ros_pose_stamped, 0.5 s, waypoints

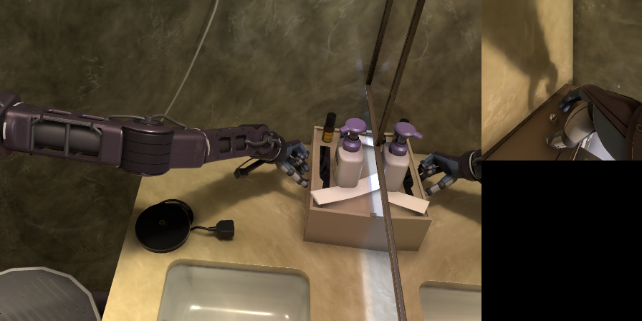R 577 -547 64, 26 -71 -66, 80 54 -26, 48, tips 13 9 105, 20 70 106, 6 69 105, -8 34 55, -18 33 50. Camera -202 -960 964, 56 43 -70, 64 -77 4
pose: {position: {x: 0.5772, y: -0.5469, z: 0.0645}, orientation: {x: 0.382, y: 0.827, z: -0.292, w: 0.292}}
gripper: {position: 0.0482}
thumb: {thumb_x: 0.0125, thumb_y: 0.0088, thumb_z: 0.1047}
index: {index_x: 0.0198, index_y: 0.0698, index_z: 0.1057}
middle: {middle_x: 0.0063, middle_y: 0.0694, middle_z: 0.1054}
ring: {ring_x: -0.0080, ring_y: 0.0337, ring_z: 0.0553}
little: {little_x: -0.0179, little_y: 0.0327, little_z: 0.0497}

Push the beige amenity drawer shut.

pose: {position: {x: 0.5451, y: -0.5086, z: 0.0945}, orientation: {x: 0.386, y: 0.825, z: -0.294, w: 0.291}}
gripper: {position: 0.0708}
thumb: {thumb_x: 0.0125, thumb_y: -0.0022, thumb_z: 0.1047}
index: {index_x: 0.0198, index_y: 0.0808, index_z: 0.1057}
middle: {middle_x: 0.0049, middle_y: 0.0814, middle_z: 0.1054}
ring: {ring_x: -0.0081, ring_y: 0.0337, ring_z: 0.0544}
little: {little_x: -0.0177, little_y: 0.0327, little_z: 0.0498}
